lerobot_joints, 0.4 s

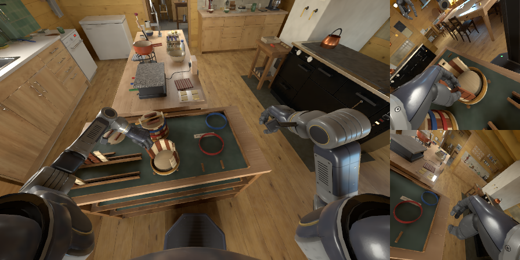R joints 66 47 -50 132 41 -100 23, 431 -269 388, 21 0 -98, 98 -1 21, 23, tips 15 28 124, 24 66 125, 7 66 125, -10 40 66, -22 39 59. L joints 54 58 -76 60 98 -91 -99, 474 263 161, -2 -10 -99, 17 98 -10, 5, tips 15 -37 124, 24 -56 125, 6 -56 125, -10 -43 56, -22 -42 51. Torso joints 757. Base. Head 0 52. Camera 109 0 771, 62 0 -78, 0 -100 0
{"right_j1.pos": 66.4, "right_j2.pos": 46.5, "right_j3.pos": -50.4, "right_j4.pos": 131.8, "right_j5.pos": 41.0, "right_j6.pos": -99.8, "right_j7.pos": 22.7, "right_grip.pos": 24, "right_thumb_x.pos": 14.6, "right_thumb_y.pos": 27.9, "right_thumb_z.pos": 124.4, "right_index_x.pos": 23.9, "right_index_y.pos": 65.6, "right_index_z.pos": 125.4, "right_middle_x.pos": 6.6, "right_middle_y.pos": 65.6, "right_middle_z.pos": 125.2, "right_ring_x.pos": -9.8, "right_ring_y.pos": 40.2, "right_ring_z.pos": 65.7, "right_little_x.pos": -21.7, "right_little_y.pos": 38.8, "right_little_z.pos": 59.3, "left_j1.pos": 54.2, "left_j2.pos": 57.9, "left_j3.pos": -76.3, "left_j4.pos": 59.7, "left_j5.pos": 98.4, "left_j6.pos": -90.5, "left_j7.pos": -98.9, "left_grip.pos": 5, "left_thumb_x.pos": 15.2, "left_thumb_y.pos": -36.7, "left_thumb_z.pos": 124.2, "left_index_x.pos": 23.8, "left_index_y.pos": -56.5, "left_index_z.pos": 125.0, "left_middle_x.pos": 6.1, "left_middle_y.pos": -56.5, "left_middle_z.pos": 124.8, "left_ring_x.pos": -10.0, "left_ring_y.pos": -42.8, "left_ring_z.pos": 55.9, "left_little_x.pos": -21.9, "left_little_y.pos": -41.8, "left_little_z.pos": 50.8, "t1.pos": 756.7, "forward.pos": 0.0, "left.pos": 0.0, "turn_left.pos": 0.0, "pan.pos": 0.1, "tilt.pos": 51.6}

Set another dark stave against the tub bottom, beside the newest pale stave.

{"right_j1.pos": 66.3, "right_j2.pos": 46.6, "right_j3.pos": -50.3, "right_j4.pos": 131.8, "right_j5.pos": 41.0, "right_j6.pos": -99.8, "right_j7.pos": 22.7, "right_grip.pos": 24, "right_thumb_x.pos": 14.7, "right_thumb_y.pos": 27.8, "right_thumb_z.pos": 124.4, "right_index_x.pos": 23.9, "right_index_y.pos": 65.7, "right_index_z.pos": 125.4, "right_middle_x.pos": 6.6, "right_middle_y.pos": 65.6, "right_middle_z.pos": 125.1, "right_ring_x.pos": -9.8, "right_ring_y.pos": 40.9, "right_ring_z.pos": 65.2, "right_little_x.pos": -21.5, "right_little_y.pos": 38.8, "right_little_z.pos": 59.3, "left_j1.pos": 52.7, "left_j2.pos": 58.4, "left_j3.pos": -79.3, "left_j4.pos": 61.1, "left_j5.pos": 95.8, "left_j6.pos": -87.7, "left_j7.pos": -98.3, "left_grip.pos": 0, "left_thumb_x.pos": 16.0, "left_thumb_y.pos": -47.8, "left_thumb_z.pos": 120.5, "left_index_x.pos": 22.7, "left_index_y.pos": -51.3, "left_index_z.pos": 123.3, "left_middle_x.pos": 6.0, "left_middle_y.pos": -51.3, "left_middle_z.pos": 122.6, "left_ring_x.pos": -10.3, "left_ring_y.pos": -42.3, "left_ring_z.pos": 56.0, "left_little_x.pos": -21.5, "left_little_y.pos": -41.8, "left_little_z.pos": 50.8, "t1.pos": 756.4, "forward.pos": 0.0, "left.pos": 0.1, "turn_left.pos": 0.0, "pan.pos": 0.2, "tilt.pos": 51.6}
